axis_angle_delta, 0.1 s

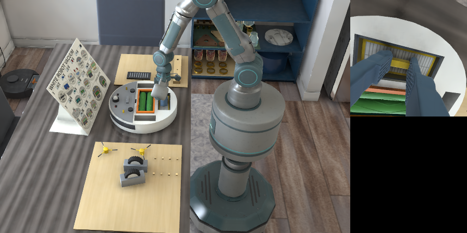R 396 -30 822, -1 16 -99, -3 99 16, 28. Base. Camera 337 1475 2103, 0 -74 -67, -100 -2 2

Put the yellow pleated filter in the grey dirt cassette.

position: 0.0 0.0 -0.3; rotation: -0.41 -0.91 -0.05 0.1; gripper: 1.9
